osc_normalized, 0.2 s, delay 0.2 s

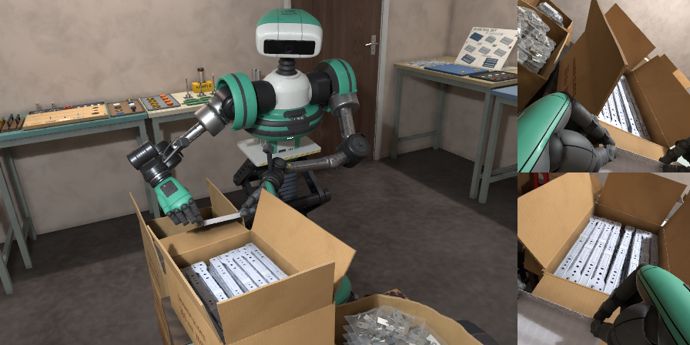R 449 -487 937, 3 41 -91, 100 1 3, 0, tips 16 40 124, 17 51 125, 6 43 65, -10 41 59, -22 41 53. L 446 -361 923, 15 -97 -21, -98 -18 11, 0, tips 17 -43 124, 18 -52 126, 7 -45 63, -10 -43 56, -22 -42 51. Base. Camera 1391 -742 1483, -83 38 -40, 44 90 -5

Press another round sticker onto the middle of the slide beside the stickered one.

[-0.002, -0.039, 0.011, 0.000, 0.000, 0.000, 1.00, 0.000, 0.000, 0.000, 0.000, 0.000, 0.000, 0.000, 0.000, 0.000, 0.000, 0.000, 0.000, 0.000, 0.000, 0.000, 0.000, 0.000, 0.000, 0.000, 0.000, 0.000, 1.00, 0.000, 0.000, 0.000, 0.000, 0.000, 0.000, 0.000, 0.000, 0.000, 0.000, 0.000, 0.000, 0.000, 0.000, 0.000, 0.000, 0.000, 0.000]
